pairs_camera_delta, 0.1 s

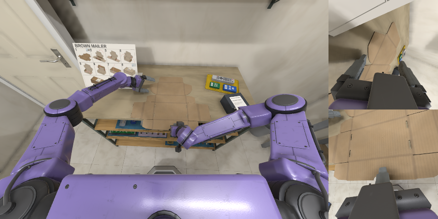R 67 100 675, -15 -10 98, 99 1 15, 0. L -104 -174 804, 75 0 66, 51 -65 -57, 94. Base. Head 0 57. Camera 1499, 0 -54 -84

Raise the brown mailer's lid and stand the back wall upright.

R: position x=+0 y=+7 z=+13 rotation rx=+1.5 ry=+0.0 rz=+0.0 grip=+1 | L: position x=+0 y=+0 z=+0 | base forward=+0 left=+0 turn_left=+0.0 | head pan=+0.1 tilt=-0.2
